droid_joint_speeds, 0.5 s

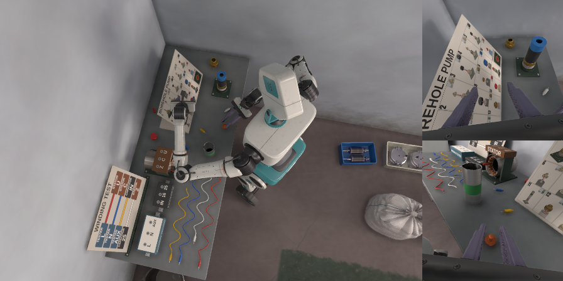R joints 40 43 -81 125 -142 35 9, 328 53 63, 21 77 -60, 96 -26 0, 32. L joints 59 46 -47 107 -105 75 -1, 549 130 233, 40 -49 -78, -77 -63 0, 70. Torso joints 397. Base. Camera -99 541 1912, 22 -18 -96, -75 -66 -4

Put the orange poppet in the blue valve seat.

[-0.03, -0.10, -0.03, -0.14, -0.01, 0.04, -0.04, 0.75, 0.00, 0.00, 0.00, 0.00, 0.00, 0.00, 0.00, 0.45, 0.000, 0.000, 0.000, 0.000]
